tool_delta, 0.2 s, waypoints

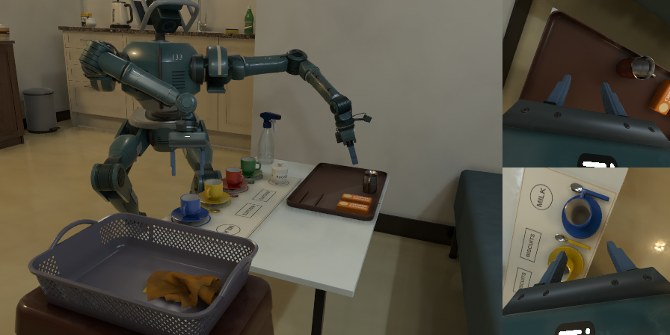R -179 421 1227, 6 94 -33, -98 0 -17, 74. L 406 450 1531, 34 94 -6, -17 0 -99, 56. Base. Camera 543, 1 31 95, 100 -4 0

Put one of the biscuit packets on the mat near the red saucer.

R500500500500500500500 L500500500500500500500 B524485443
